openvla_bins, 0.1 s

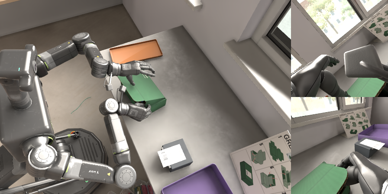R 8 48 1072, 42 -18 89, 83 48 -30, 0, tips 17 36 125, 21 51 124, 4 51 124, -13 50 121, -27 51 109. L -13 -89 1023, 51 34 79, -84 39 38, 96, tips 15 12 123, 21 -105 124, 4 -106 125, -12 -107 121, -28 -105 102. Base. Camera 1817, 1 -50 -87

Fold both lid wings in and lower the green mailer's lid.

128 128 128 128 128 128 0 129 124 130 128 130 129 128 128 128 127 129 128 128 128 128 126 129 132 128 129 130 254 128 128 128 128 128 128 128 128 128 128 128 128 128 128 128 128 128 128
